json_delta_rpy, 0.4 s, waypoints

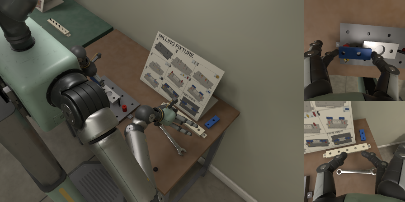R 450 -291 172, 75 -14 -64, -15 -99 5, 36, tips 0 -28 145, 23 103 129, 0 26 147, -23 103 129. L 345 194 110, 26 3 -97, 2 -100 -3, 80, tips 0 51 145, 23 -83 143, 0 -46 147, -23 -83 143. Base. Camera -94 -662 1158, 42 42 -81, 71 -71 0

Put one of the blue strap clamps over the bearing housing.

{"right": {"position": {"x": -0.1, "y": 0.0, "z": 0.0}, "thumb": {"thumb_x": 0.0, "thumb_y": -0.9, "thumb_z": -0.1}, "index": {"index_x": 0.0, "index_y": 0.0, "index_z": 0.1}, "middle": {"middle_x": 0.0, "middle_y": 0.0, "middle_z": -0.1}}, "left": {"position": {"x": 2.6, "y": 1.7, "z": 0.1}, "rotation": {"roll": -0.5, "pitch": 0.6, "yaw": -0.5}, "grip": 0.51, "thumb": {"thumb_x": 0.0, "thumb_y": -6.1, "thumb_z": 0.1}, "index": {"index_x": 0.0, "index_y": 0.3, "index_z": 0.2}, "middle": {"middle_x": 0.0, "middle_y": 8.9, "middle_z": -0.3}, "ring": {"ring_x": 0.0, "ring_y": 0.1, "ring_z": 0.1}}, "base": {"forward": 0.1, "left": -0.1, "turn_left": 0.0}}
